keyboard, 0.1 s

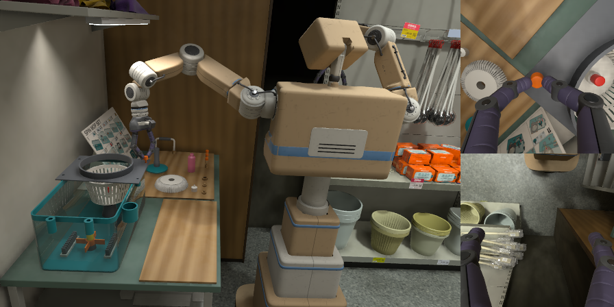R 483 237 1549, 0 100 0, -100 0 -5, 126, tips 0 -74 146, 0 74 147. L -288 485 1162, 13 99 -11, -67 0 -74, 11, tips 0 14 146, 0 -14 147. Base. Camera 711, 3 37 93, 100 -7 0

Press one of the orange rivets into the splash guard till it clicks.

L> f3 x11
